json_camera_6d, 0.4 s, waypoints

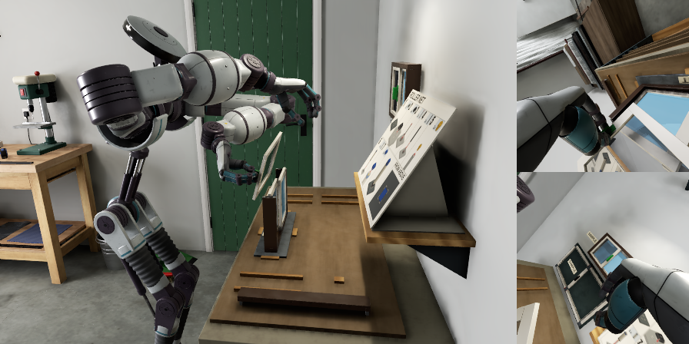R 156 -183 1288, 50 82 26, 76 -57 33, 28, tips 21 34 153, 30 82 154, 5 83 154. L -16 12 1320, 91 26 -32, 41 -63 66, 2, tips 22 -45 153, 29 -69 154, 6 -66 155. Base. Camera 653, -4 -96 -28
{"right": {"position": [0.156, -0.183, 1.288], "rotation": [-0.417, -0.030, 0.908, 0.756, -0.566, 0.329], "gripper": 0.028, "thumb": [0.021, 0.034, 0.153], "index": [0.030, 0.082, 0.154], "middle": [0.005, 0.083, 0.154]}, "left": {"position": [-0.016, 0.012, 1.320], "rotation": [0.026, 0.729, 0.684, 0.411, -0.632, 0.657], "gripper": 0.002, "thumb": [0.022, -0.045, 0.153], "index": [0.029, -0.069, 0.154], "middle": [0.006, -0.066, 0.155]}, "base": [0.000, 0.000, 0.000]}

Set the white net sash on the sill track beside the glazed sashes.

{"right": {"position": [0.130, -0.110, 1.348], "rotation": [-0.561, 0.127, 0.818, 0.661, -0.527, 0.535], "gripper": 0.029, "thumb": [0.021, 0.034, 0.153], "index": [0.030, 0.082, 0.154], "middle": [0.005, 0.083, 0.154]}, "left": {"position": [-0.017, 0.074, 1.363], "rotation": [0.147, 0.847, 0.511, 0.294, -0.531, 0.795], "gripper": 0.000, "thumb": [0.023, -0.070, 0.143], "index": [0.029, -0.054, 0.148], "middle": [0.006, -0.057, 0.150]}, "base": [0.000, 0.000, 0.000]}
